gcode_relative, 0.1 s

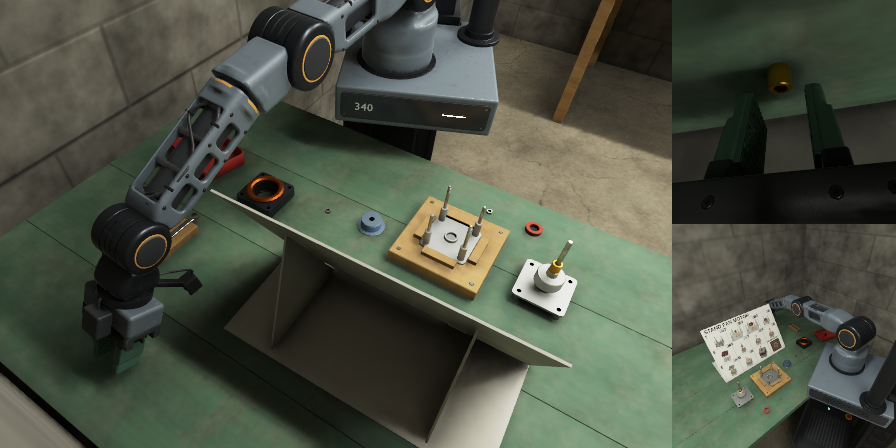R 699 -330 837, 41 -21 -89, 46 89 0, 32. Base. Camera 967 16 1465, -66 -10 -74, -16 99 1

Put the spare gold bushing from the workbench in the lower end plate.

G91 G1 X0.6 Y-0.9 Z-2.9
